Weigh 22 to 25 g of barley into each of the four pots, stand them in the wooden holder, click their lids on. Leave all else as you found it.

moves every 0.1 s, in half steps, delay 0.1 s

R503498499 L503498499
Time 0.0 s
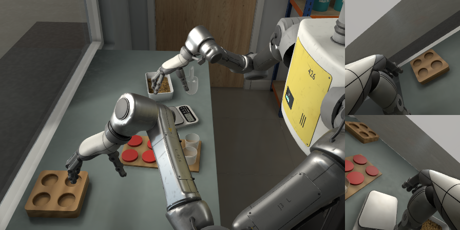C538 R499679523500600500400500495103t509490633i525612635m507613635r489613631e590674561 L452662400500600500600500505103t509510633i525388635m506387635r489387631e522645331

hold
Lr499511501
Lr499545493
Li501500500r500563468
Lr501552444
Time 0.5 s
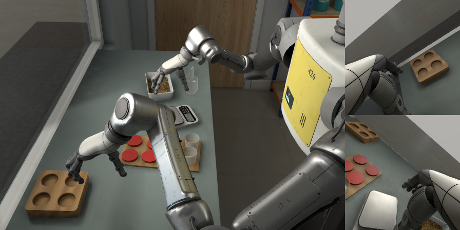C538 R499679523500600500400500495103t509490633i525612635m507613635r489613631e590674561 L452662400500600500600500505103t509510633i525388635m506387635r488406632e522645331

Lr502523451
hold
Lr500499492
hold
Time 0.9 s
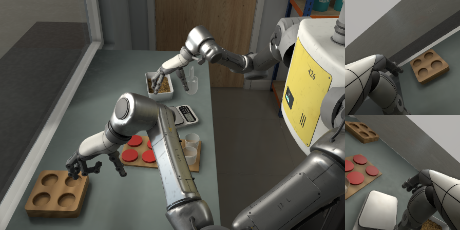C538 R499679523500600500400500495103t509490633i525612635m507613635r489613631e590674561 L452662400500600500600500505103t509510633i526388635m506387635r489457573e522645331

Lr500500499
Rr500489501
Rr499455493
Ri501500500r499437468
Rr500448443
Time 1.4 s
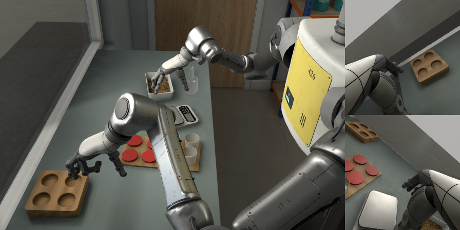C538 R499679523500600500400500495103t509490633i525612635m507613635r489605632e590674561 L452662400500600500600500505103t509510633i526388635m506387635r489457571e522645331

Rr500477451
hold
Rr501501492
hold
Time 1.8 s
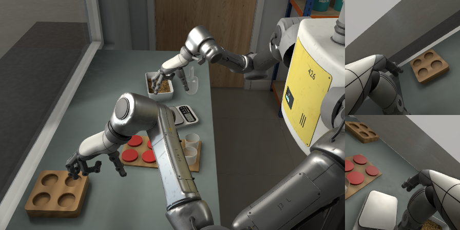C538 R499679523500600500400500495103t509490633i526612635m507613635r488543574e590674561 L452662400500600500600500505103t509510633i526388635m506387635r489457571e522645331

B499498495
B496494484
B492489468
B488484453
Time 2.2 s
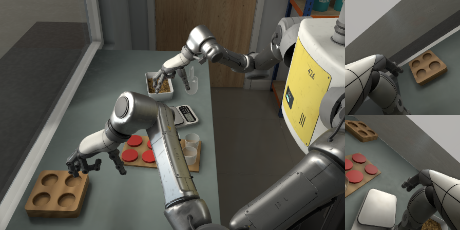C538 R501678526500600500400500497103t509490633i526612635m507613635r489544571e593674563 L452662404500600500600500503103t509510633i526388635m506387635r489457571e521645334

B484480442
B482478435
B481477431
B482478432
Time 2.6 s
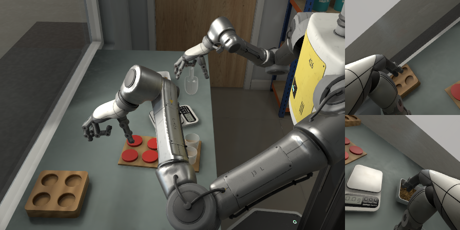C538 R525679553500600500401500514103t509490633i526612635m507613635r489544571e621674573 L456662440500600500599500486103t509510633i526388635m506387635r489457571e512645360

B483479437
B486482446
B489486458
B493491474
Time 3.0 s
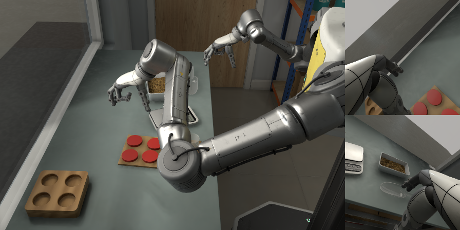C538 R553679576500600500405500530103t509490633i526612635m507613635r489544571e654674579 L466662476500600499595500470103t509510633i526388635m507387635r489457571e507645390

B497496489
hold
hold
hold
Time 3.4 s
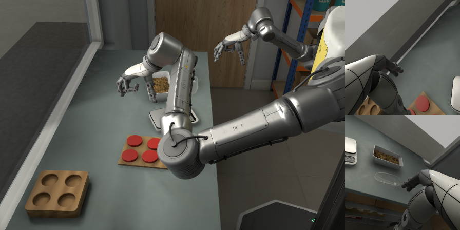C538 R565679582500600500407500536103t509490633i526612635m507613635r489544571e663675580 L471662489500600500593500464103t509510633i526388635m506387635r489457571e507645398

hold
R491502507500496500500t501504501i500498501m500498500 L512506496500504500500t501496501i500503501m500502500
R471506514500494500500t501507501i500494501m500494500 L521518491500508500500t501493501i500506501m500506500
R448512527500490500500t502510500i500491500m500491500 L535532488500514500500t502490500i500509500m500509500
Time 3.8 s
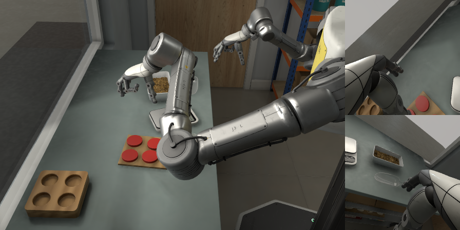C538 R564679583500600500406500535103t509491633i526612635m507612635r489544571e662674580 L472663489500600500593500463103t509509633i526388635m506388635r489457571e507646397

R431518537502484501500t502510500i500492499m500490500 L547544484500518500500t502490500i500510500m500510500
R420520546502480501500t502510500m500490500 L561556481500522500500t502490500i500509499m500510500
R412522549499478502500t502510500i500495499m500490500 L570564480500526500500t501495500i500510500m500510500
R409522550501478503500t502510500i500493500m500489500 L573566479501528498500t501496500i500504500m500505500
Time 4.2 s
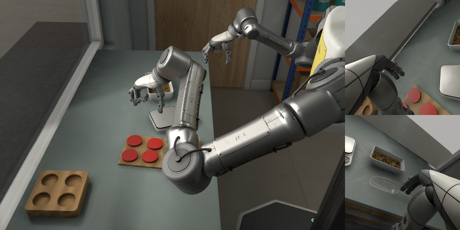C538 R549683591501600500403501525080t511504634i526600635m506600635r489544571e652672585 L482672486500600499587500451079t511496634i526401636m506400635r489457571e511652390

R411522551501480503500t502510500i500490500m500489500 L569566478501528498500t501496500i500504500m500505500
R416526549501482503500t502510500i500490500m500489500 L561560481501524498500t500496500m500501500
R427528542501484503500t502509500i500489500m500490500 L553554485503520499500t500499500i500501500e527522463
R456530525501490503500t500502500i500489500m500495500 L534546490501512498500t500499500i500501500m500501500
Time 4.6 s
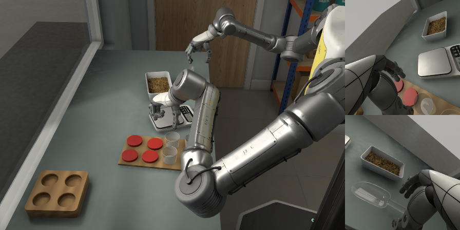C538 R530689602501600499400501509055t513517634i526590635m506586635r489544571e636667590 L496686482500600500576500434067t512491634i526408635m506407635r489457571e519660380

R482530508t500502500i500495500m500496500 L516532493t500495500i500503500m500504500r500500499
R497520501503498503500t500498500i500499500m501500500 L505516498500502500500t500499500i500501500m500501500r501500500
R501506498t500504500i500499500m500497500
Rt500500501m500499500 Lm500499500r500500501
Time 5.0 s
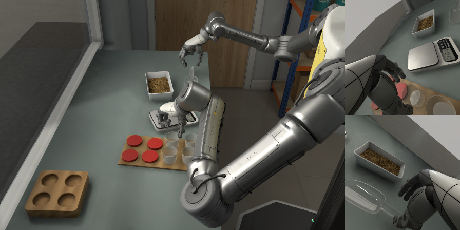C538 R524695606501600500400501504044t514520634i526581635m507580635r489544571e631668589 L501694481500600500572500430062t512488634i526410635m506409635r489457571e522663377

Rt500501500i500499500 Li500499500
Rt500505499i500497500m500497499 Lt500501500
Rt500502500i500499500m501500500
R503496497m500501500
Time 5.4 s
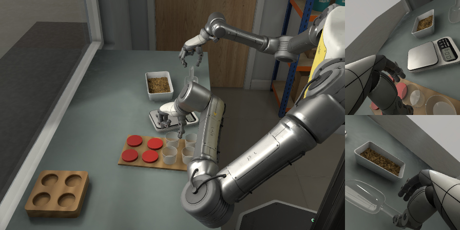C538 R523695606500600500400500504040t514523634i526579635m507578635r489544571e631668589 L501694481500600500571500430065t512489634i526409635m506408635r489457572e522663376

L503496497
R503496497
hold
hold
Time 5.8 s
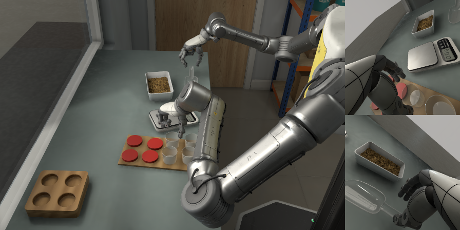C538 R524695606500600500400500504039t514523634i526579635m507579635r489544571e632668589 L501694481500600500571500430065t512490634i526408635m506408635r489457572e522663376

hold
R501512498500502500500
R501528498
R501540496
R501542498e497520480
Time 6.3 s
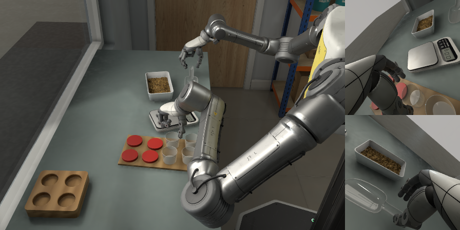C538 R524698606500600500400500505039t514523634i526579635m507579635r489544571e632669588 L501694481500600500571500430065t512490634i526408635m506408635r489457572e522663376

R501538498
R501530498
R501518496500500500500
hold
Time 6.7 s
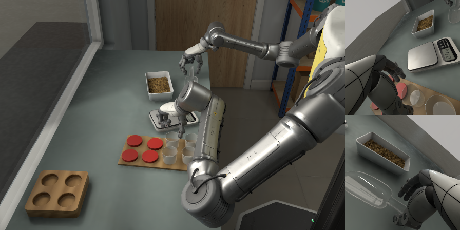C538 R524706606500600500400500505039t514523634i526579635m507579635r489544571e632673585 L501694481500600500571500430065t512490634i526408635m506408635r489457572e522663376

R503498499
Rt500503500i500499500m500499500
Rt501506500i500495500m500495500
hold
Rt501505500i500495500m500495500
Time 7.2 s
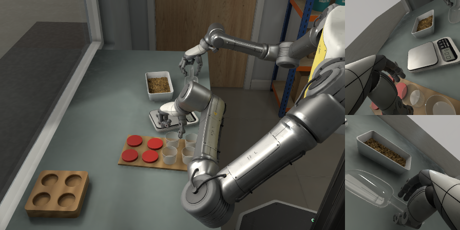C538 R524708606500600500400500505037t514525635i526578635m507578635r489544571e632673585 L501694481500600500571500430065t512490634i526408635m506408635r489457572e522663376

Rt501505500i500495500m500495500
Ri500495500m500495500
Rt501504500i500495500m500495500
Rt501505500i500495500m500495500
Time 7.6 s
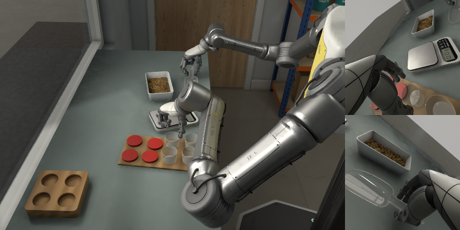C538 R524708606500600500400500505023t515532634i526571635m507571635r489544571e632673585 L501694481500600500571500430065t512490634i526408635m506408635r489457572e522663376

Rt500501500i500495500m500495500
Rt500505498i500498499m500498499
Rt502516495i499494498m500495497r500500498
Rt503526491i498491496m500491495r500500497
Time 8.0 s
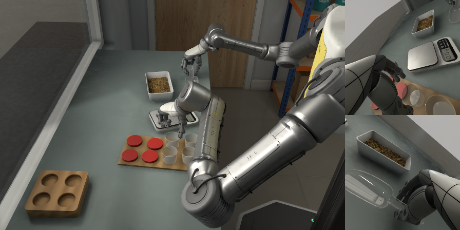C538 R524708606500600500400500505018t515532635i526567636m507567636r489544571e632673585 L501694481500600500571500430065t512490634i526408635m506408635r489457572e522663376

Rt503526490i498488496m499489495r500500497
Rt502525491i498487496m499488495r500500497
Rt502524491r500500497
Rt502524491r500501497
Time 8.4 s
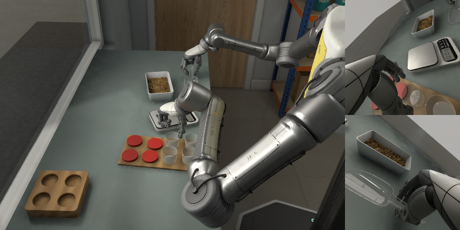C538 R524708606500600500400500505015t516536634i526567635m507567635r489544567e632673585 L501694481500600500571500430065t512490634i526408635m506408635r489457572e522663376

Rt502524491r500501497
R501496498t502524491r500501497 L501500498
R501484496504500501500t502524491r500501497 L501508498
R502466494507500503500t502524491r500501497 L498520499
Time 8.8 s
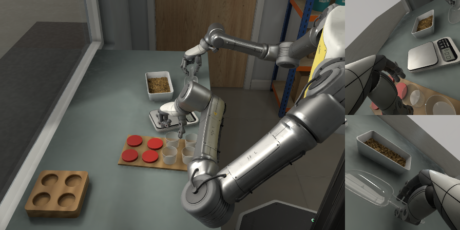C538 R524707606500600500400500505015t516536634i526567635m507567635r489545563e632673585 L501694481500600500571500430065t512490634i526408635m506408635r489457572e523663376

R501440492512500503500t502524491r500501498 L498532499
R499420491516500502500t502524491r500501499 L499540497
R495406491520498504500t502524491 L501536498502500501500
R483402493525496503500t502524491 L501526498t500498500i500502500m500502500
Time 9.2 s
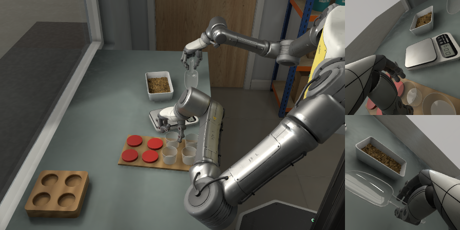C538 R524696605498600508400498505015t516536634i526567635m507567635r489546560e633670587 L500700481500600500571500430065t512490634i526408635m506408635r489457572e525666376

R459414501529494503500t502524491 L501512498t501495500i500505500m500505500
R432434508533492502500t502524491
R415452514533490502500t502524491 Lt501496500i500505500m500505500
R406462514533488502500t502524491 Lt501496500i500505500m500505500
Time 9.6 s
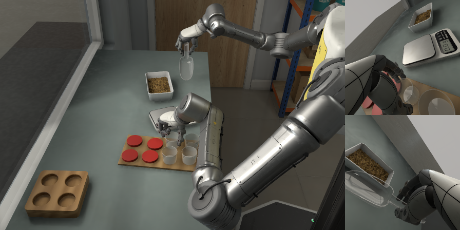C538 R517680606495596526400495501015t516536634i526567635m507567635r489546560e623663591 L500704481500600500571500430059t512487634i526412635m506411635r489457572e527668376

R405468512533488502500t502524491 Lt501496500i500505500m500505500
R408470511535488503500t502524491 Lt501496500i500505500m500505500
R415474507533490502500t502524491 Lt500501500i500505500m501505500
R425480505529490503500t502524491 Lt500501500i500501500m501500500
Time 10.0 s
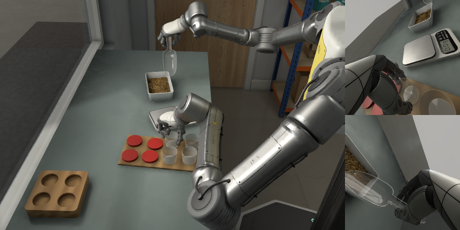C538 R494671611491585551401495490015t516536634i526567635m507567635r489547560e605657590 L500704481500600500571500430048t513483634i526418636m506418635r489457572e527668376

R445486502520492504500t502524491 Lt500494499i500501499m500501499r500500499
R467490502514494503500t502524491i498487495 Lt501487499i499503499m500502499r500500497
R486496499t502524491 Lt501485498i499505499m500506498
R496498499t502524491 Lt501488498i499506499r500500497
